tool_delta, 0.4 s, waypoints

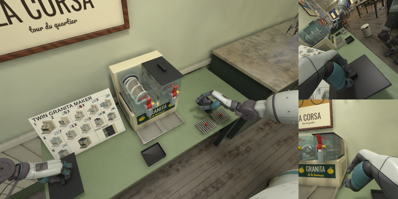R 294 710 575, -74 66 11, -29 -47 83, 9, tips 21 38 153, 23 80 155, 9 54 93. L -431 763 186, 0 100 0, -86 0 -51, 12, tips 21 -40 153, 34 -72 154, 9 -73 154. Base. Camera 869, -2 75 66, 100 2 0

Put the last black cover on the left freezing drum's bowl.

R500500500t500500500i500499500m500500500 L473400393500500501488t502476491i498511496m499512495 B500500500
